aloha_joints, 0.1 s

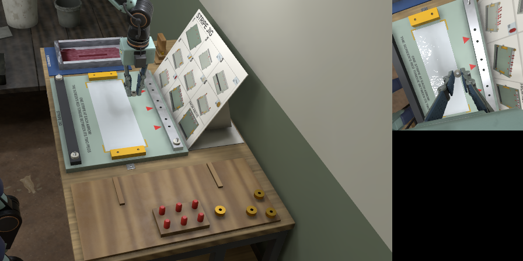R joints -40 49 -36 98 48 49 69, 532 158 100, 0 13 -99, 100 0 0, 20. Torso joints 429. Base. Camera 241 -1023 943, 32 71 -63, 94 -32 12
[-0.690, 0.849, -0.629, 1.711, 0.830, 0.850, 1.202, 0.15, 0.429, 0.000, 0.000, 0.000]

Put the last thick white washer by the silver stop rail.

[-0.734, 0.918, -0.619, 1.557, 0.818, 0.901, 1.338, 0.00, 0.429, 0.000, 0.000, 0.000]
